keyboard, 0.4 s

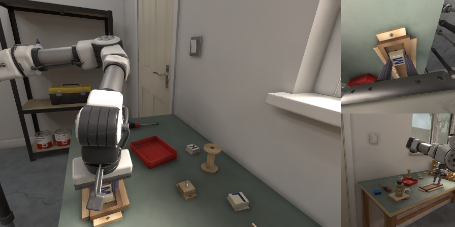R -144 332 345, -15 93 33, -91 0 -42, 33. Base. Camera 1170, 2 34 94, 100 -5 0

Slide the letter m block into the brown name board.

> a33 w72 x33
